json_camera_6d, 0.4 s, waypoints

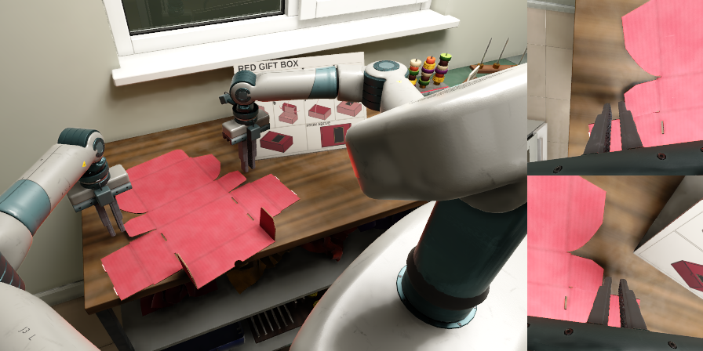R -46 -30 1099, 1 74 67, 80 -40 44, 14. L -371 132 919, 0 75 67, 80 -40 45, 14. Base. Camera 751, 0 -74 -67
{"right": {"position": [-0.046, -0.030, 1.099], "rotation": [-0.596, -0.533, 0.601, 0.803, -0.402, 0.440], "gripper": 0.014}, "left": {"position": [-0.371, 0.132, 0.919], "rotation": [-0.601, -0.531, 0.597, 0.799, -0.401, 0.448], "gripper": 0.014}, "base": [0.000, 0.000, 0.000]}

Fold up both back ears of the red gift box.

{"right": {"position": [-0.054, -0.012, 1.107], "rotation": [-0.596, -0.531, 0.602, 0.797, -0.304, 0.522], "gripper": 0.014}, "left": {"position": [-0.363, 0.142, 0.936], "rotation": [-0.601, -0.534, 0.595, 0.792, -0.495, 0.357], "gripper": 0.014}, "base": [0.000, 0.000, 0.000]}
